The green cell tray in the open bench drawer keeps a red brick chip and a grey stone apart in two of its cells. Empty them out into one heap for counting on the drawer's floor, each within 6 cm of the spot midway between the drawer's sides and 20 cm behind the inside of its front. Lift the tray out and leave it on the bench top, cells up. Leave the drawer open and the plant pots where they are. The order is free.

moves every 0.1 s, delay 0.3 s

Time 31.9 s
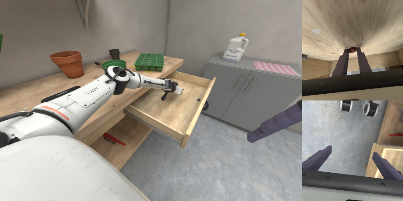C538 R576562277483598512420480557128e620524208 L555611422552557564423499563025e465543337 E535539

L474501475500496499500e465499502
L481510482e480503501
L489517489500499500500
L494517493
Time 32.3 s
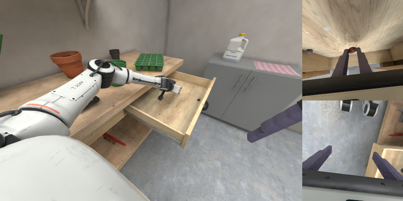C538 R576562278483598512420479557128e620524208 L547605414549557566420499560025e451538339 E535539

L497511496
L498506499
hold
hold
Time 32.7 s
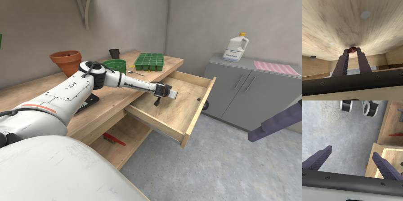C538 R576561277483598512420480557128e620524208 L541610408548557567419500558025e444540339 E535539

hold
L500500500500500500515
hold
hold
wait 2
